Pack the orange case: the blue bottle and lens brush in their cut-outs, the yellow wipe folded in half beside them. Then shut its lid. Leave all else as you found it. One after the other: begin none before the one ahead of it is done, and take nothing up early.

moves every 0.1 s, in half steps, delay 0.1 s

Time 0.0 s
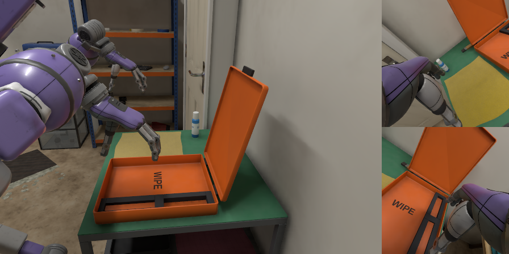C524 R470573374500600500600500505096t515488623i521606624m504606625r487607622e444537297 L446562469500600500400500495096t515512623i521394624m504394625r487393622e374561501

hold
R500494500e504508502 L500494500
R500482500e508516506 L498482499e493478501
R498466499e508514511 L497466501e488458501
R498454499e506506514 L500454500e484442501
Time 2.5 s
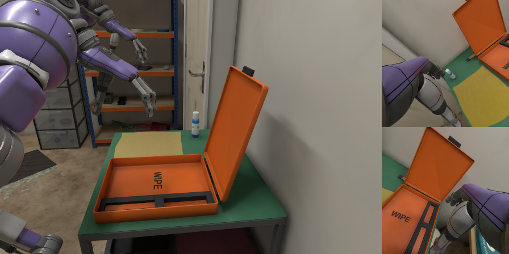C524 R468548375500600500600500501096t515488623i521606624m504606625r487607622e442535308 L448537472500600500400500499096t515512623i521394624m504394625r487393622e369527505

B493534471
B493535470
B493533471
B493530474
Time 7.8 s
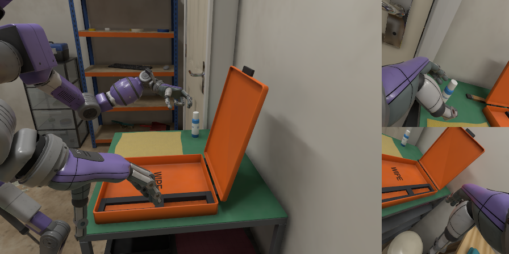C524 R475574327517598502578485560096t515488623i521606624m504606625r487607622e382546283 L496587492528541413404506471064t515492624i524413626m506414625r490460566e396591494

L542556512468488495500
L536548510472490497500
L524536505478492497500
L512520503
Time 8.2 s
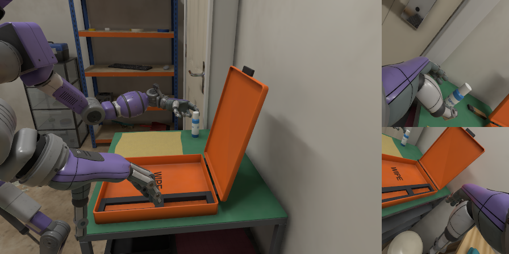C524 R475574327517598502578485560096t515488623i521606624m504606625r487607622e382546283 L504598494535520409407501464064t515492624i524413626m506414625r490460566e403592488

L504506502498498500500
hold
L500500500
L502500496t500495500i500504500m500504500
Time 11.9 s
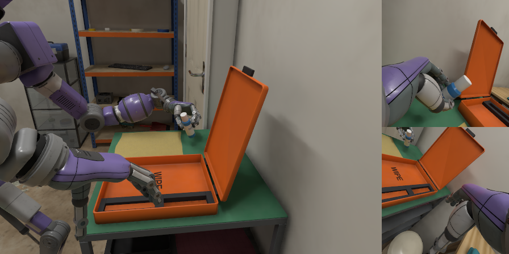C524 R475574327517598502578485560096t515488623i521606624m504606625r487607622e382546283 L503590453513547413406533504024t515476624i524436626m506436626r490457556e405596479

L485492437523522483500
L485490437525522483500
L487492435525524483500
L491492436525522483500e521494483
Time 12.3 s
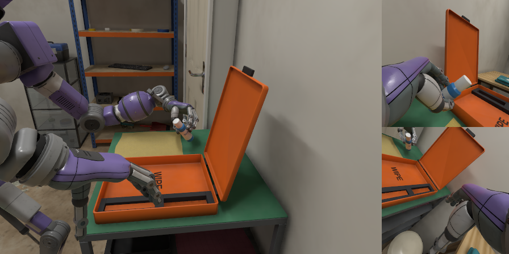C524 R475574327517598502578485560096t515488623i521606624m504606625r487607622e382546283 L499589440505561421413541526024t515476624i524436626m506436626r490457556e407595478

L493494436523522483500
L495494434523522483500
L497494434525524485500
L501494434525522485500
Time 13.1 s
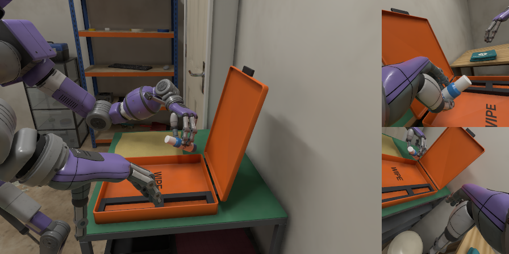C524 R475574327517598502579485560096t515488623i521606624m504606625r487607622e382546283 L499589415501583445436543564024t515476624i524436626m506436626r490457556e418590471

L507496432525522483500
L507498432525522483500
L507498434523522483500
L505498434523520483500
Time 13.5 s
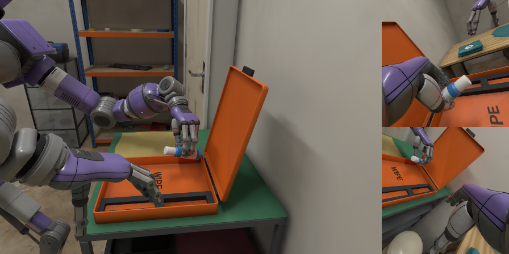C524 R475574327517598502579485560096t515488623i521606624m504606625r487607622e382546283 L501589399504592462456536582024t515476624i524436626m506436626r490457556e428582462

L505498430525522483500
L505498432525522483500t503481495r500499500e534458463
L507498434525522483500e534452465
L507502434523522483500e528456457
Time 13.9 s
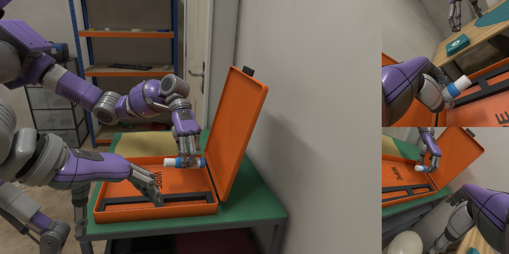C524 R475574327517598502579485560096t515488623i521606624m504606625r487607622e382546283 L502589386511597478474524593024t516476624i524436626m506436625r490457556e434574454

L505512434523522485500
L503524442521518487500
L502534466512510491500
R500500500 L501536486
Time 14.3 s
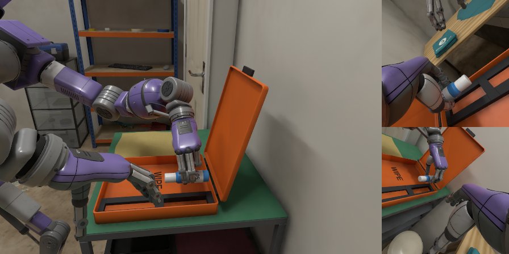C524 R475574327517598502579485560096t515488623i521606624m504606625r487607622e382546283 L503593375518598490488512598024t516476624i524436626m506436625r490457556e437568445

L500520498
hold
L500500500
L500500500
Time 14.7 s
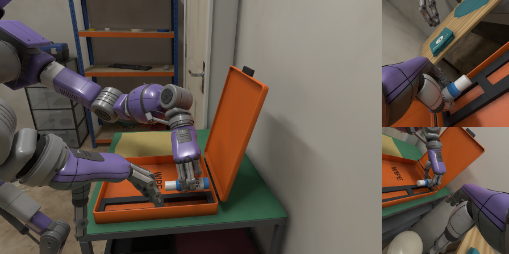C524 R475574327517598502578485560096t515488623i521606624m504606625r487607622e382546283 L503596374519598490488512598024t516476624i524436626m506436625r490457556e437569444

L500504500
L500514498500502500500
L500524496
L500526496500502500500
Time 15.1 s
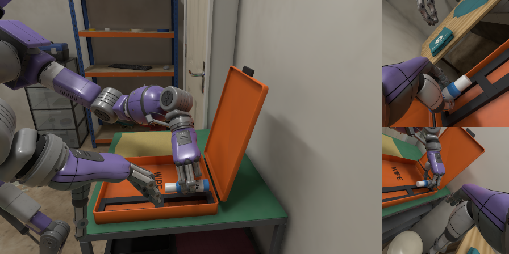C524 R475574327517598502578485560096t515488623i521606624m504606625r487607622e382546283 L504599374518598490489512599024t516476624i524436626m506436625r490457556e436570444

L500522498
L500518498
L500518500
L500518500
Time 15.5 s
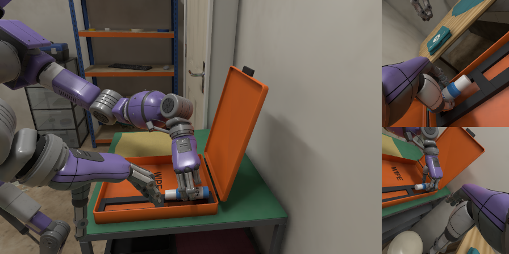C524 R475574327517598502578485560096t515488623i521606624m504606625r487607622e382546283 L504603374519598490489512599024t516476624i524436626m506436625r490457556e436571443

L500514500
L500508500
hold
hold
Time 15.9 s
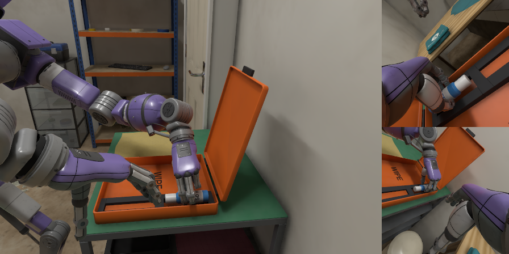C524 R475574327517598502578485560096t515488623i521606624m504606625r487607622e382546283 L504605374518598490489512599024t516476624i524436626m506436625r490457556e435572443

Lt501484496i498509497m500507497
L500498502t500493499i499504499m500503499
Lt500501500i500499500m500499500
L500492504t500501500
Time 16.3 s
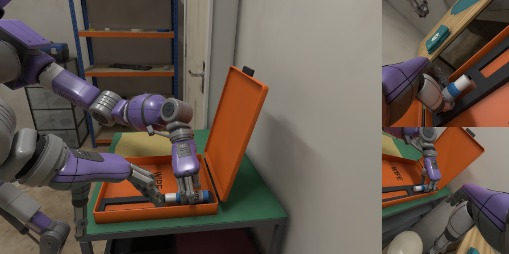C524 R475574327517598502578485560096t515488623i521606624m504606625r487607622e382546283 L504605374519598490489512599026t516477625i523436626m506436626r490457556e435572443

L500470508t500501500i500498500m500498500
L497450518498494502500t500502500i500498500m500498500
L494450546496482506500t500504500i500494500m500494500r500501502
L489462578494472508500t500509500i500489500m500489500r500501505
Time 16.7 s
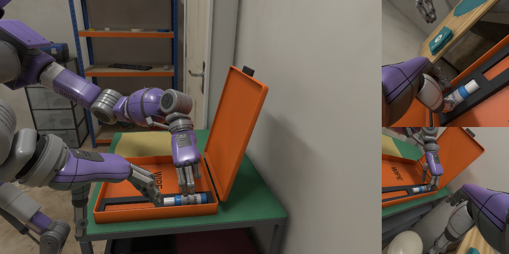C524 R475574326517598502578485560096t515488623i521606624m504606625r487607622e382546283 L503597378518598489483514598032t516479625i524432626m506432626r490457556e435572448

L488480596492466508500t500511500i500486500m500486500r500501505
L488492602492464510500t499507500r500501505
L487498602492462510500t499502500r500501505
L488498600492464510500r500502504
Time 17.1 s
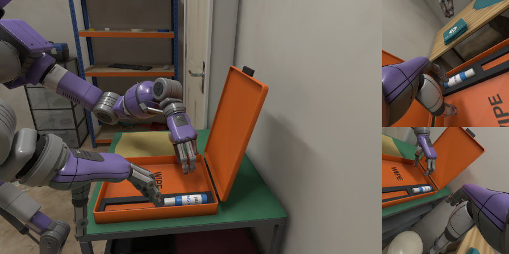C524 R475574327517598502578485560096t515488623i521606624m504606625r487607622e382546283 L501594396515598488461517591055t515489625i524419626m506419626r490458562e431578461

L488500600492464510500r500501503
L488500600492464510500
L488500600492462510500
L488498598492464510500
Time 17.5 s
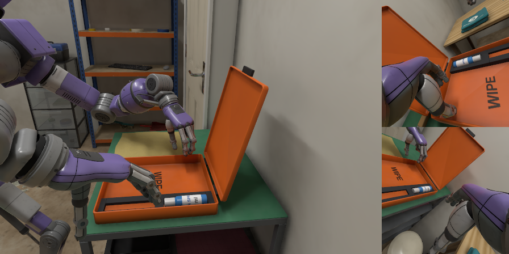C524 R475574327517598502578485560096t515488623i521606624m504606625r487607622e382546283 L498594417513598485437520576055t515488625i524418626m506418626r490460566e422583475

L490498598494464510500
L494500594494464510500
L507502576492464510500
L521504559492462510500
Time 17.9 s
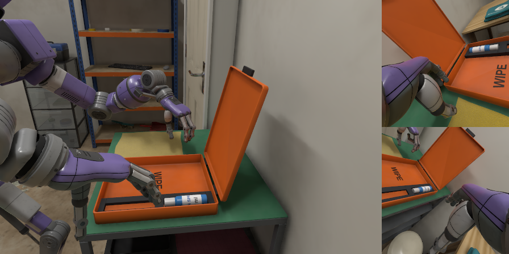C524 R475574327517598502578485560096t515488623i521606624m504606625r487607622e382546283 L496593437510598482418518555055t515488625i524418626m506418626r490460566e414585486

L541508532492462510500
L558512511492464510500
L576516491492464508500
L587518480494464508500
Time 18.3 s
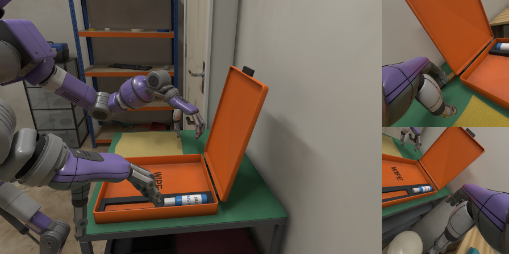C524 R475574327517598502579485560096t515488623i521606624m504606625r487607622e382546283 L508596443509597478405515526055t515488625i524418626m506418626r490460566e417585482

L591518472494464508500
L589516470494464508500
L573512473494470506500
L553508480496478502500
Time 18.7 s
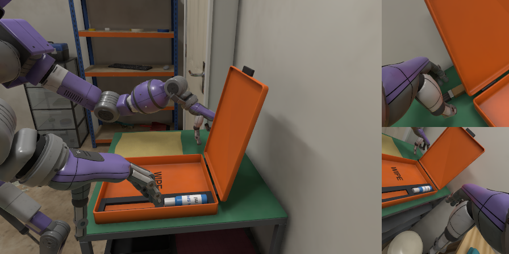C524 R475574327517598502579485560096t515488623i521606624m504606625r487607622e382546283 L525599437508596474400509501055t515488625i524418626m506418626r490460566e429579468

L529506489
L510502494
L502500500502500500500
hold
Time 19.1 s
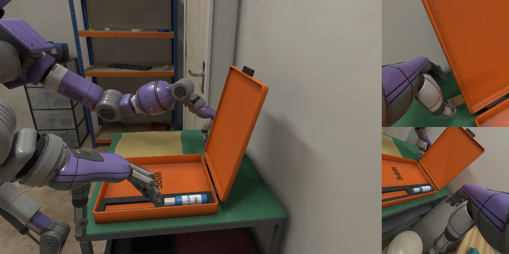C524 R475574327517598502578485560096t515488623i521606624m504606625r487607622e382546283 L529600436510596474400509496055t515488625i524418626m506418626r490460566e431577465

L500500498500500500500
L500502498t500497500i500503500m500503500
L500514498t500495500i500505500m500506500
L500526494
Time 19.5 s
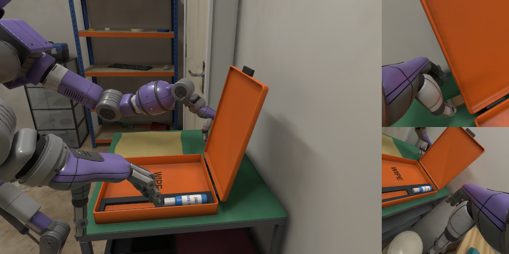C524 R475574327517598502578485560096t515488623i521606624m504606625r487607622e382546283 L529601436509596475400509496050t515486625i524421626m506421626r490460566e431577465

L500534492t500495500i500506500m500506500
L500534492t500495500i500507500m500506500
L498532492i500507500m500506500
L498528494t500495500i500507500m500506500
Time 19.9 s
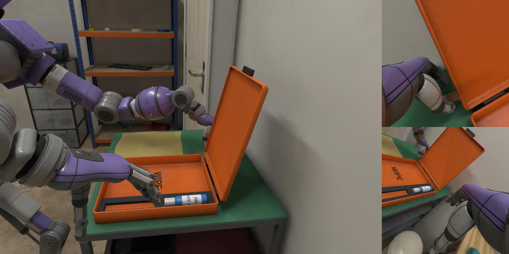C524 R475574327517598502578485560096t515488623i521606624m504606625r487607622e382546283 L529607434509596475400509496038t515481625i524428626m506428626r490460566e430579464

L500516496t500495500i500507500m500506500
Lt500494499i500507499m500506499
L500500500t500494499i500507499m500506499
Lt500495500i500506500m500505500
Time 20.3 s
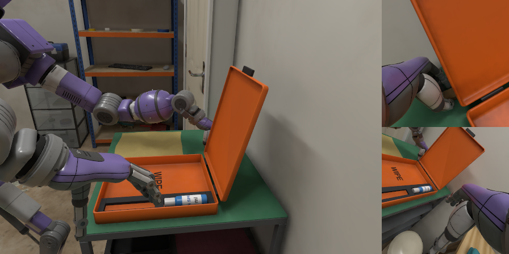C524 R475574327517598502578485560096t515488623i521606624m504606625r487607622e382546283 L529610433509596475400509496022t515474624i524437625m506436625r490460566e429580463

Lt500501500i500499500m500504500
Lt500497499i500501499m500501499
Lt501491497i499504498m500503498r500500498
Lt501485496i499507498m500505497r500500497
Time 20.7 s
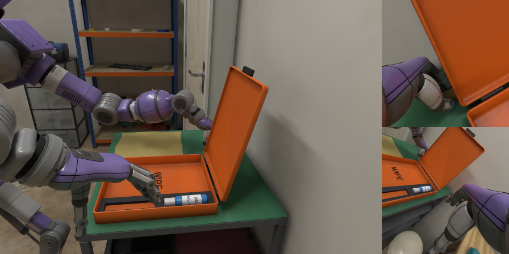C524 R475574327517598502578485560096t515488623i521606624m504606625r487607622e382546283 L529610434509596475400509496021t515473624i524438625m506438625r490460566e429580463

hold
Li499507498m500506498r500500497
Lt501487497r500500497
hold
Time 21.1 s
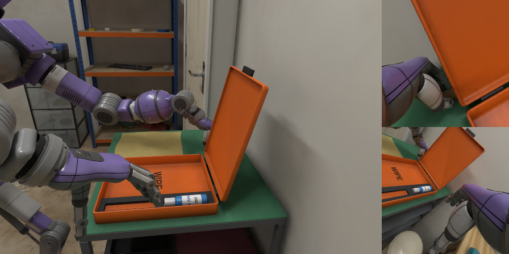C524 R475574327517598502578485560096t515488623i521606624m504606625r487607622e382546283 L529610434509596474400509496019t515472624i524439625m506438625r490459562e429580463

Lr500500497
hold
hold
Lr500499498
hold
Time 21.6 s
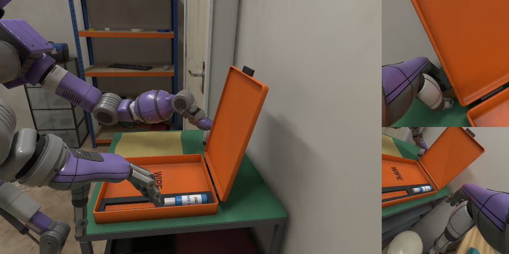C524 R475574327517598502578485560096t515488623i521606624m504606625r487607622e382546283 L529610434509596474400509496019t515472624i524439625m506438625r490459558e429580463

hold
L499482516r500499499
L496466536
L493460564m500507497r500499499
L486466581500504500500t500487497m499510496
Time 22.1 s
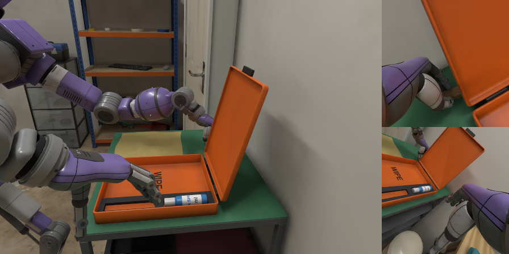C524 R475574327517598502578485560096t515488623i521606624m504606625r487607622e382546283 L529605438509596475400509496017t516471624i523442624m506437626r490458556e429579468

L469464577500512500500
L452462554500520500500
L440464507500530500500
L433470467500536502500
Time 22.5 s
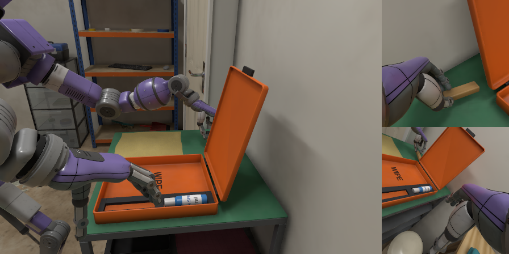C524 R475574327517598502578485560096t515488623i521606624m504606625r487607622e382546283 L523599452508596474401509504016t516471624i523442624m505437626r490457556e425579477

L430474445500538502500
L431476437500538502500
L433480435500540502500
L437482433498540502500
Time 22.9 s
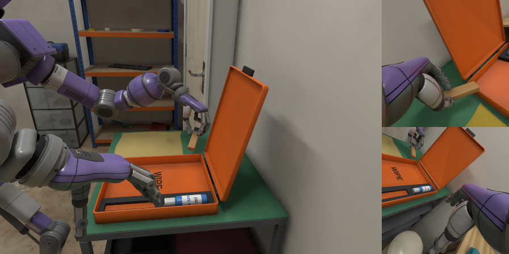C524 R475574327517598502578485560096t515488623i521606624m504606625r487607622e382546283 L507592441500596474406509533016t516471624i523442624m505437626r490457556e421582481

L441484427498540502500
L447488422500538500500t499487497i500503500
L456492418500538500500
L460496414498538502500
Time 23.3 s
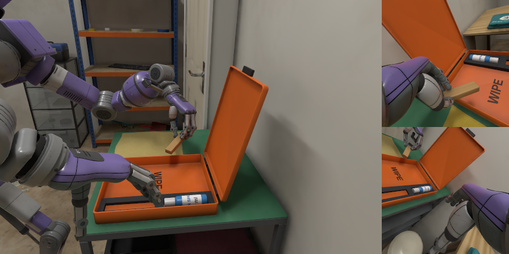C524 R475574327517598502578485560096t515488623i521606624m504606625r487607622e382546283 L494589426493596475419509558016t516471624i524442625m505437626r490457556e422583478

L464498412498538502500
L464500410500538500500
L466500408500538500500
L466500410500538500500
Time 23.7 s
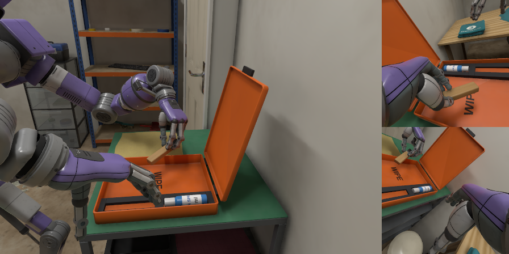C524 R475574327517598502579485560096t515488623i521606624m504606625r487607622e382546283 L487589410486596477435509576016t516471625i524442625m505437626r490457556e425582471

L466500410500538500500
L466500410500538500500
L464498408498538500500
L464500410498538500500t498488496i499502499m500510495e524474453
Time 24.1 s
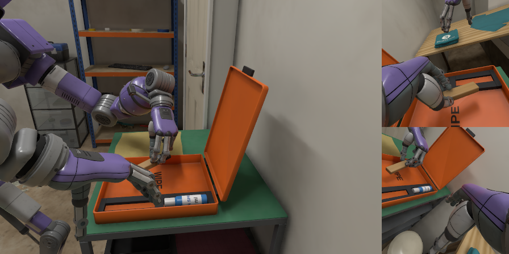C524 R475574327517598502579485560096t515488623i521606624m504606625r487607622e382546283 L480589391480596482459508591016t516471625i524442625m505437626r490457556e429580460

L466510414500536500500e528466465
L471522427500532500500e520472465
L480534451500520500500
L491538476498510500500
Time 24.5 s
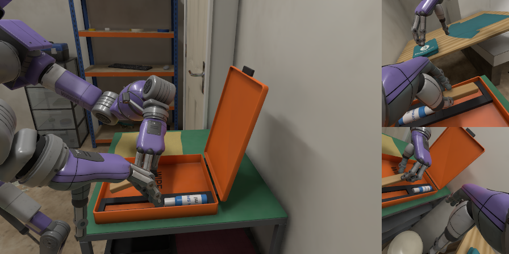C524 R475574327517598502579485560096t515488623i521606624m504606625r487607622e382546283 L473591374476596488483508598016t515471624i523442625m505438625r490457556e434575451

L498526494
L500510500
hold
hold
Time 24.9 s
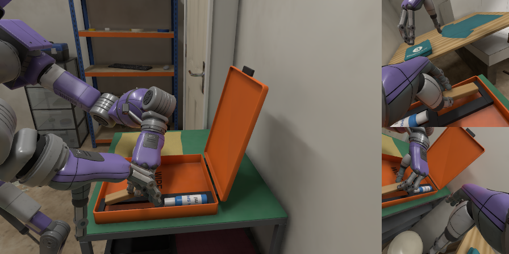C524 R475574327517598502578485560096t515488623i521606624m504606625r487607622e382546283 L471596370476596488488509599016t515471624i523442625m505438625r490457556e433576448

L502498500500502510500
L504500498499504520500
L504500498497504526500
L504500498497504526500
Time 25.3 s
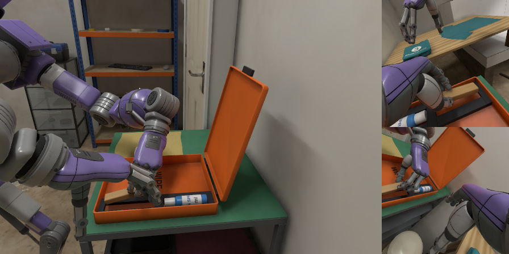C524 R475574327517598502579485560096t515488623i521606624m504606625r487607622e382546283 L472596370466593488489508599016t515471624i523442625m505438625r490457556e435573445

L504500498499504522500
L504500496499504518500
hold
L500500500
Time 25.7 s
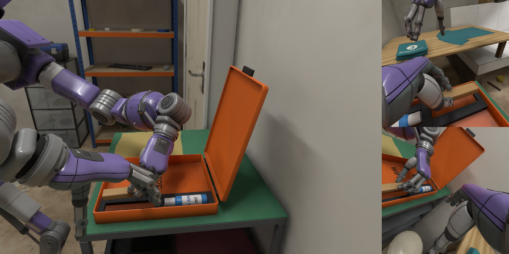C524 R475574327517598502579485560096t515488623i521606624m504606625r487607622e382546283 L472596370452587488490508599016t515471624i523442625m505438625r490457556e436570441

hold
L500500502500500500500
L500502500
L500512500
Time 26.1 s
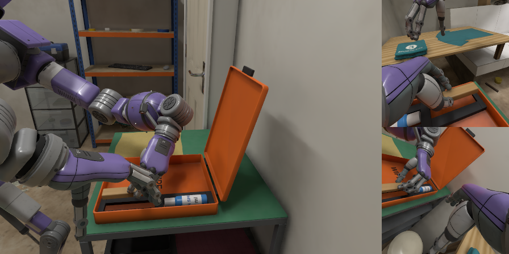C524 R475574327517598502578485560096t515488623i521606624m504606625r487607622e382546283 L472596370452587488490508599016t515471624i523442625m505438625r490457556e436570441

L498524500500502502500
L498526500
L500524498
L500520498
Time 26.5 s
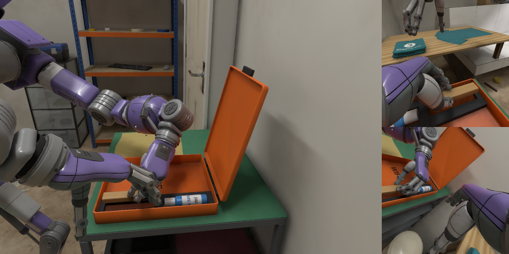C524 R475574327517598502578485560096t515488623i521606624m504606625r487607622e382546283 L471601370451586488491508599016t515471624i523442625m505438625r490457556e435571440

L500518500
L500518500
L500518500t498487496i500501500
hold
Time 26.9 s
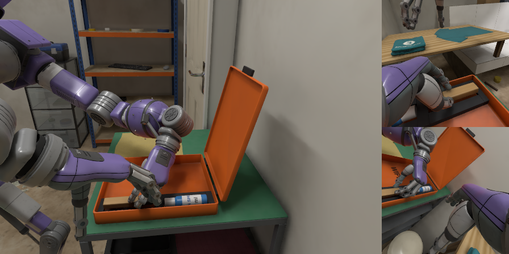C524 R475574327517598502578485560096t515488623i521606624m504606625r487607622e382546283 L471604370451586488491509599016t515471624i523442625m506438625r490457556e435571439

hold
hold
L498510502502500502500t499493499m500504499
Lt501500500i500499500m499500500
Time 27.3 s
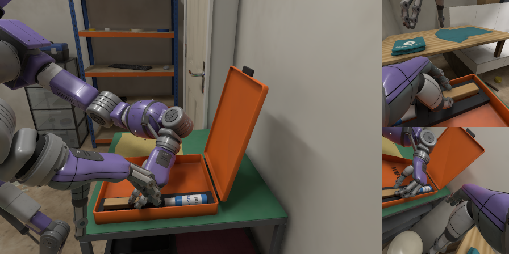C524 R475574327517598502578485560096t515488623i521606624m504606625r487607622e382546283 L472604370451587487491510599016t514471624i523442625m506438625r490457556e435572440

L498506502t500501500m500499500
L498502504t500501500i500498500m500498500
L498486504t499501500i500497500m500498500
L498466506t500502500i500496500m500497500
